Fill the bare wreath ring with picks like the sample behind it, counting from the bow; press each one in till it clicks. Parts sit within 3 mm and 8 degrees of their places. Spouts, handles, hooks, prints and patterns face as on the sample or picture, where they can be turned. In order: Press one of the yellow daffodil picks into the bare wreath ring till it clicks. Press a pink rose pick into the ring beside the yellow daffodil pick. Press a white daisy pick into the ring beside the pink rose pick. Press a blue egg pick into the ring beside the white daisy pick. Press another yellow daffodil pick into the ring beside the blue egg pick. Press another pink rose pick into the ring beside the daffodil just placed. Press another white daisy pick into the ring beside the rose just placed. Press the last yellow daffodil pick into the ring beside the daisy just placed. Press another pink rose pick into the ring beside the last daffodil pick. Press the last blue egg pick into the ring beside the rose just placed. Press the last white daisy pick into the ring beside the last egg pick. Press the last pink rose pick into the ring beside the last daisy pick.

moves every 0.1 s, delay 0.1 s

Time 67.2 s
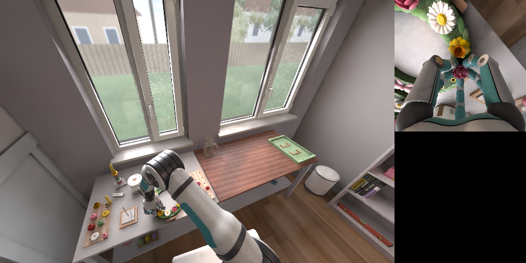C535 R430733356500600500401500488026t500479647i521493645m513517646r487517645l481493646e475587319

R502501499i500500499m500500499l500500499
R502500499t500500499i500500499m500500499r500500499l500500499
R501499499t500500499m500500499l500500499
R501498499t500496500i504499500m502504500r497504500l496499500
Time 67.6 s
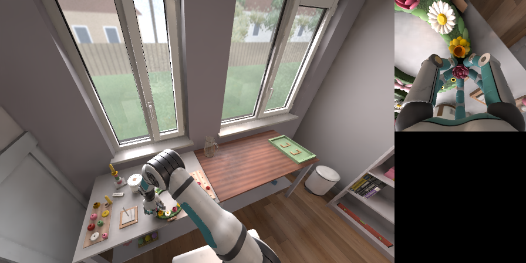C535 R430733355500600500401500488031t500477647i524492645m515518646r486519645l479493645e476586319

R501497499t500493500i507498501m503506500r495507501l493498501
R501491499i507498502r495506502
R502483499t500497500i504499502r498503502
R503474500i500500501m500501500r500500501
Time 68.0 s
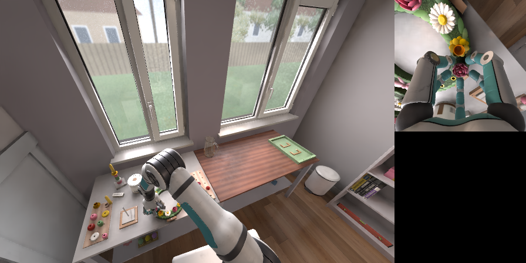C535 R431729355500600500401500488044t500470647i530490646m518524646r482525646l473491646e478583318

R508469503500501500500
R522471509500503500500i498501500r501499500
R536478515500505500500
R544488519500506500500
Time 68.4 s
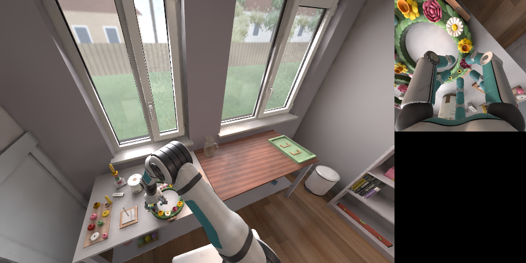C535 R439718359500600500400500492043t500470647i529491647m517524646r482524647l472491646e486573317

R547495520500507500500i499500500
R547498520500507500500
R547499520500506499500
R548499520500506499500
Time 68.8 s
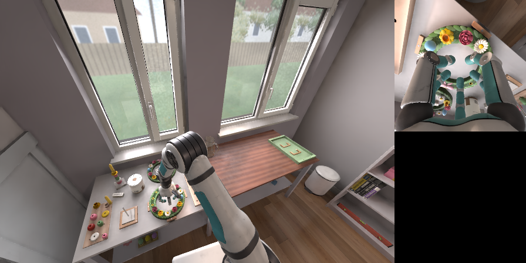C535 R459716368500600500400500502043t500470647i528491647m517524646r483524647l472491646e496570323

R548500520500506500500
R547499520500506500500
R547499521501506499500
R547499520501506499500
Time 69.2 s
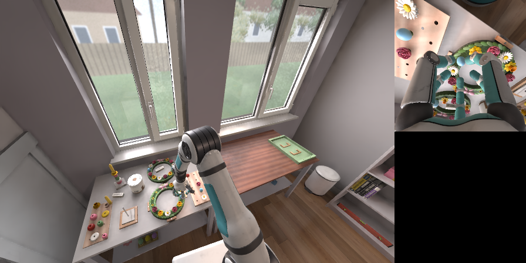C535 R480717377500600500401500511043t500470647i528491647m517524646r483524647l472491646e506568328

R548500519500507500500
R548501520500507500500
R546504520500506499500
R537512516500505499500
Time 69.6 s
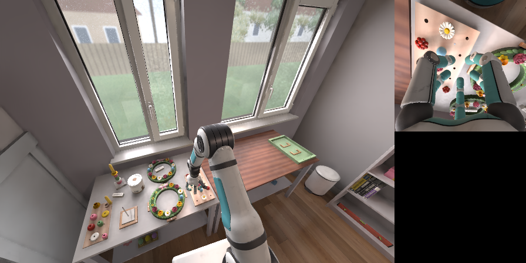C535 R500718386500600500402500521043t500470647i528491647m517524646r483524647l472491646e517569334

R527520511501505500500
R515525505
R505524501
R500518499
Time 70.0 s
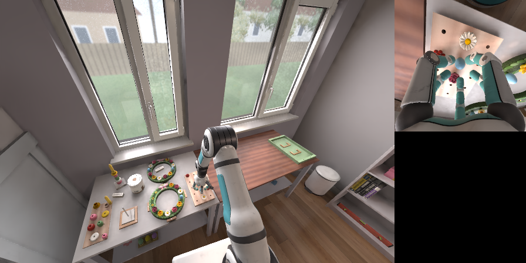C535 R508728389500600500403500526043t500470647i528491647m517524646r483524647l472491646e520576340

R500512499
R501506499
hold
hold
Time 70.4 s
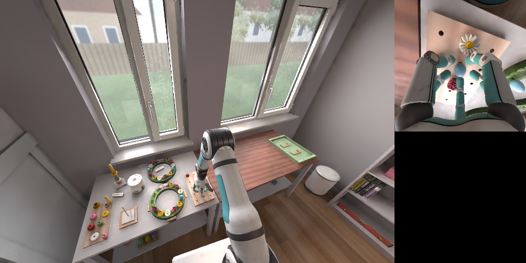C535 R508731389500600500403500525043t500470647i528491647m517524646r483524647l472491646e520579342

R500500500t500502500i498501500m500499500r501499500l501501500
Rt500505500i495502500m498496500r503496500l504502500
R500500500t500505500r503496500
Rt500505500i495502500m497497500r503496500l505501500
Rt500505500i495502500m497497500r503496500l505501500
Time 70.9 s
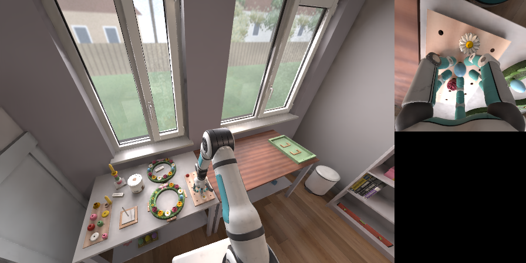C535 R507732389500600500403500525035t500475647i524492647m516521646r485521647l475492647e519579342

Rt500505500i495501500m497496500r503496500l505502500
Rt500505500i494501500m497496500r503496500l505502500
R501498500t500505500i494502500m497496500r503495500l505502500
R501492500t500500499i499500500m497496500r503495500l505502500
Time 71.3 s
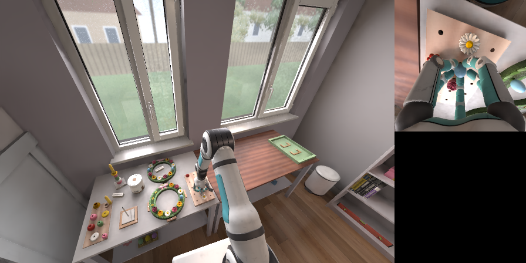C535 R507732389500600500403500525025t500480647i519494648m512517647r488516647l481494647e520579342

R501485500t500501499i497501498m500499499r501498499l502500499
R500476499t500511495i485504492m493490493r508489492l513504493
R496469497t500518491i475508485m487483487r514482486l521507486
R482469494t500518490i475508484m487482487r514481485l523507485
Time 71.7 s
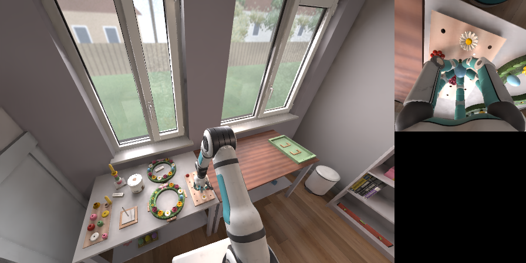C535 R507724389500600501403500526021t500482647i518495647m511515646r489515647l482494647e520572337

R467476489
R456486486r514481485
R451494485499499500500
R450498485
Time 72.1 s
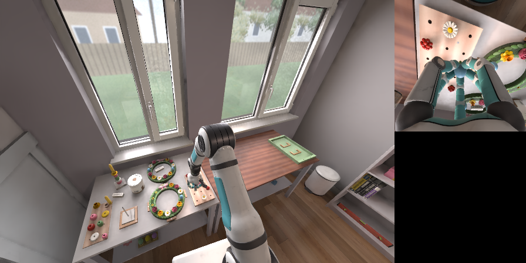C535 R492715385500600501403500525020t500482646i517495647m511515646r490514646l483495646e511568331

R450500484t500518490i474507483m487481486r515480484l524506485
R450499484t500516491i476507485m488482488r514481486l522506486
R450499484500499501500t500518490i474507483m487481486r515480484l524506485
R450499484t500516491i476507485m488482488r514481486l522506486
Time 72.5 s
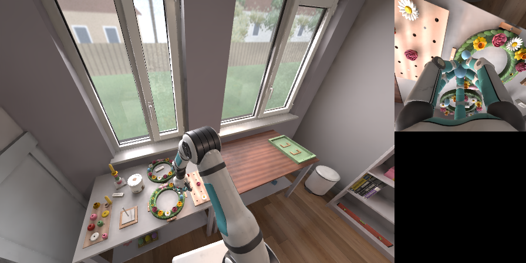C535 R472715379500600500403500525020t500482646i517495647m511515646r490514646l483495646e503570328

R450499484t500518489i474508483m487481486r515480484l524506484
R450499485t500517491i476507485m488483488r514481486l522506486
R450499485500499500500
R450499484
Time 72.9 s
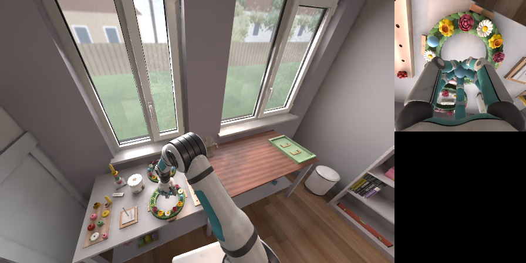C535 R446715371500600500403500524020t500482647i517495647m511515646r490514646l483495646e489575322

R451502484l522505486
R458506487
R468510490500499501500
R483514494
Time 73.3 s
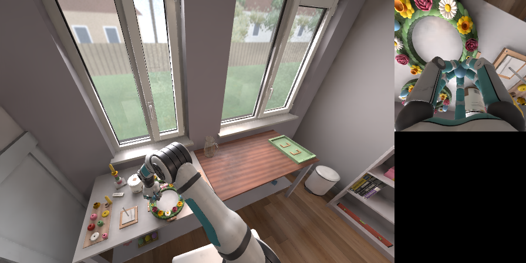C535 R428717366501600500403501523020t500482647i517495647m511515646r490514646l483495646e481580319

R494514497
R500508499
hold
hold
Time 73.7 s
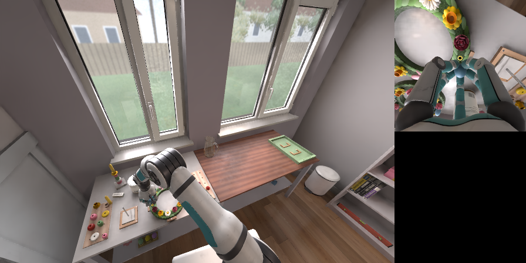C535 R423722364500600500402500522020t500482647i517495647m511515646r490514646l483495646e478586319

R501506500
R502513500
R502514499
R501511499
